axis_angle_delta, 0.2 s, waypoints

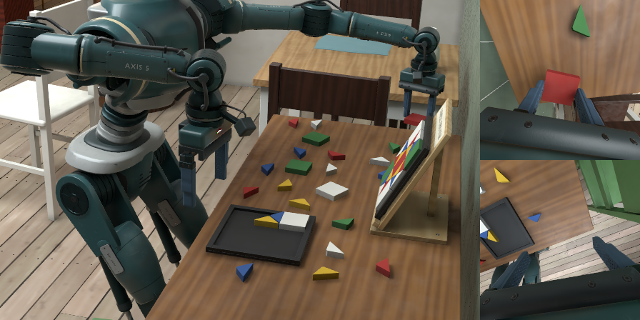R 386 -429 220, 0 0 -100, 0 -100 0, 110. L 567 489 71, 1 1 -100, -98 19 -1, 54. Base. Camera 932 -1510 818, -37 83 -41, 91 42 2

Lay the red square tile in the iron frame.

right position: 0.0 0.0 0.0
left position: 0.0 -0.1 0.3; rotation: -0.35 0.64 0.69 0.7; gripper: 5.0
base: -0.1 0.0 0.0
